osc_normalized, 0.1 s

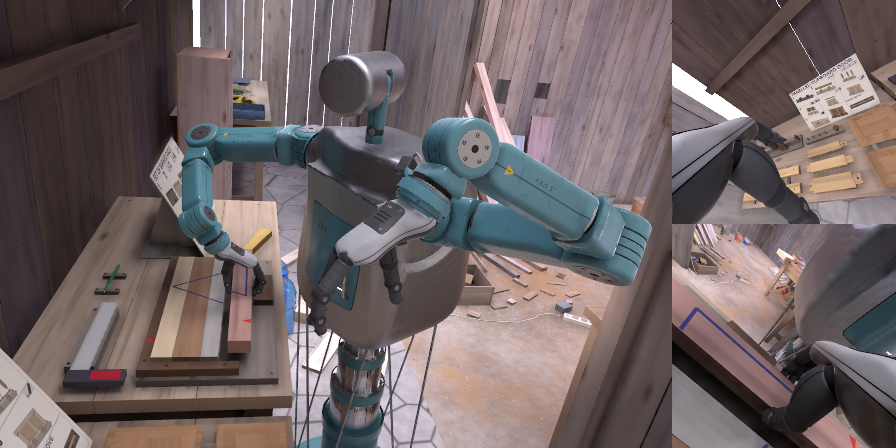R 252 -202 77, 0 0 -100, -90 43 0, 44, tips 15 18 124, 21 76 125, 4 77 125. L 387 435 445, 0 0 -100, -100 0 0, 96, tips 15 12 123, 21 -106 124, 4 -106 125. Base. Camera 726 848 788, -53 -74 -41, -83 54 9

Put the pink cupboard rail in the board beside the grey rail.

[0.003, 0.002, -0.047, 0.000, 0.000, 0.000, 0.40, 0.000, 0.000, 0.000, 0.000, 0.000, 0.000, 0.000, 0.000, 0.000, 0.000, 0.000, 0.000, 0.000, 0.000, 0.000, -1.00, 0.000, 0.000, 0.000, 0.000, 0.000, 0.000, 0.000, 0.000, 0.000, 0.000, 0.000, 0.000]
